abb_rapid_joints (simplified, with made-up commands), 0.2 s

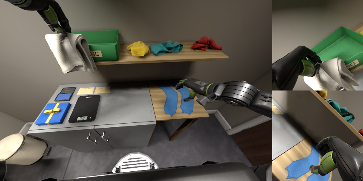R joints 85 94 -88 140 54 -45 46, 398 -281 999, 25 8 -97, 93 26 26, 60, tips 14 10 124, 21 84 126, 4 84 125, -13 85 122, -28 86 109. L joints 105 47 -58 100 66 -97 45, 527 237 1266, 25 1 -97, -97 -1 -26, 0, tips 11 -47 121, 23 -59 126, 4 -63 126, -13 -55 122, -27 -56 109. Torso joints 414. Base. Camera 100 -7 1381, 67 -5 -74, -8 -100 0
T_ROB_R: MoveAbsJ [85.0,93.5,-88.0,140.1,53.7,-45.3,45.9], v10, fine, tool0;
T_ROB_R: g_MoveTo 59.5;
T_ROB_R: Set_thumb [14.4,9.7,124.2];
T_ROB_R: Set_index [20.8,84.3,125.5];
T_ROB_R: Set_middle [3.7,84.1,125.4];
T_ROB_R: Set_ring [-12.6,84.8,121.6];
T_ROB_R: Set_little [-27.9,86.4,108.7];
T_ROB_L: MoveAbsJ [104.5,47.4,-58.3,100.2,65.8,-97.0,44.7], v10, fine, tool0;
T_ROB_L: g_MoveTo 0.0;
T_ROB_L: Set_thumb [11.5,-46.9,121.2];
T_ROB_L: Set_index [22.9,-58.6,125.6];
T_ROB_L: Set_middle [4.2,-62.9,125.9];
T_ROB_L: Set_ring [-12.6,-54.5,122.0];
T_ROB_L: Set_little [-27.2,-56.1,109.5];
Set_torso [414.1];
Set_base [0.0,0.0,0.0];

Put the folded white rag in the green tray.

T_ROB_R: MoveAbsJ [84.8,93.5,-88.2,140.1,53.4,-45.1,46.1], v10, fine, tool0;
T_ROB_R: g_MoveTo 59.6;
T_ROB_R: Set_thumb [14.5,9.4,124.2];
T_ROB_R: Set_index [20.8,84.7,125.5];
T_ROB_R: Set_middle [3.8,83.9,125.5];
T_ROB_R: Set_ring [-12.6,85.3,121.6];
T_ROB_R: Set_little [-27.8,86.6,108.7];
T_ROB_L: MoveAbsJ [103.8,45.8,-59.3,96.4,63.8,-94.4,43.0], v150, fine, tool0;
T_ROB_L: Set_thumb [18.9,-71.4,108.0];
T_ROB_L: Set_index [20.0,-39.6,117.5];
T_ROB_L: Set_middle [4.7,-50.8,120.7];
T_ROB_L: Set_ring [-12.5,-54.0,121.8];
T_ROB_L: Set_little [-27.2,-55.1,109.5];
Set_torso [415.0];
Set_base [0.0,0.1,0.0];
